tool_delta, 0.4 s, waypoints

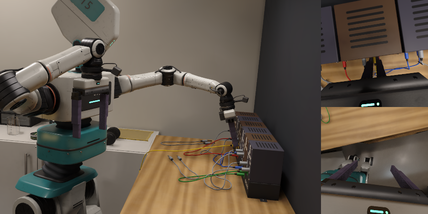R -205 307 1207, 1 100 0, -44 0 -90, 128. L 376 464 1735, 29 96 -3, -10 0 -99, 11. Base. Camera 552, 1 18 98, 100 -6 0

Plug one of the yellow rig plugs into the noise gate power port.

R504498501500499500500 L498500499500506500489 B500500500
